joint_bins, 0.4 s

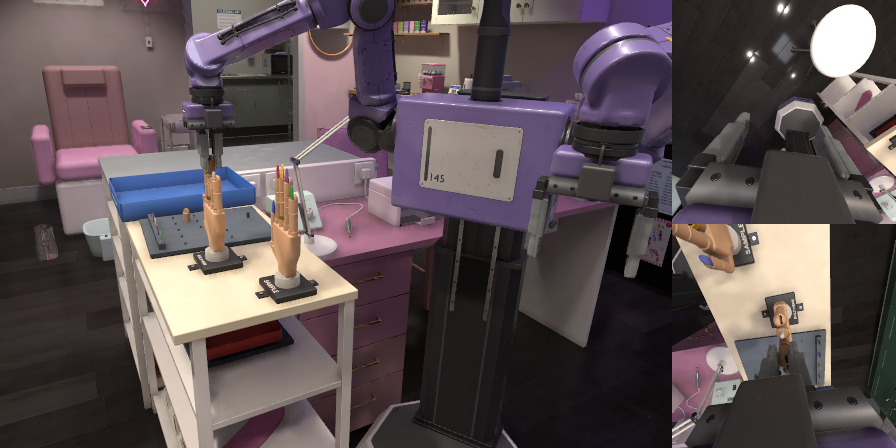R joints 159 -11 -50 111 47 -77 -95, 369 -472 232, 1 -1 -100, 86 -51 1, 16. L joints 151 36 34 96 -16 -95 60, 502 251 245, 0 0 -100, 0 -100 0, 94. Torso joints 734. Base. Camera 1115 268 475, -81 -47 -35, -51 86 2

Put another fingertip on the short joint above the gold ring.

129 128 128 128 127 128 129 1 128 128 128 128 128 128 128 255 128 128 128 128
